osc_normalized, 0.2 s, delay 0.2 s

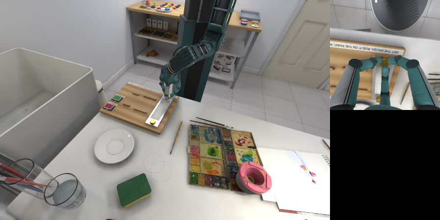R 212 -243 43, 0 0 -100, 83 56 0, 18, tips 0 -18 151, 14 8 150, -15 9 151. Base. Camera 780 -392 539, -67 16 -72, 18 98 5

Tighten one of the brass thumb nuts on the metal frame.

[0.000, 0.000, 0.000, -0.002, -0.002, -0.009, 1.00, 0.000, -0.006, 0.005, 0.001, 0.006, 0.007, -0.006, 0.003, 0.003, 0.000, 0.000, 0.000]
